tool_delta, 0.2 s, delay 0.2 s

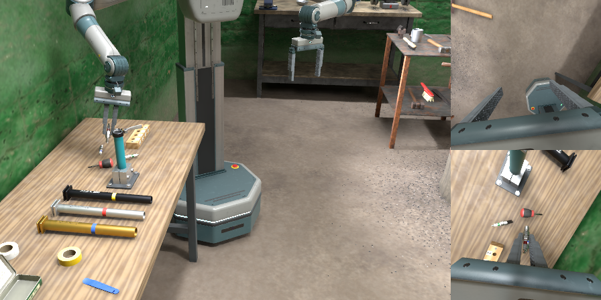R -447 724 1595, -21 98 -2, -96 -21 -20, 17. L 344 609 1925, 0 100 0, -89 0 -45, 128. Base. Camera 849, 0 45 89, 100 0 0

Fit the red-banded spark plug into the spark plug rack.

R408443484505446480483 L500500500500500500500 B500500500
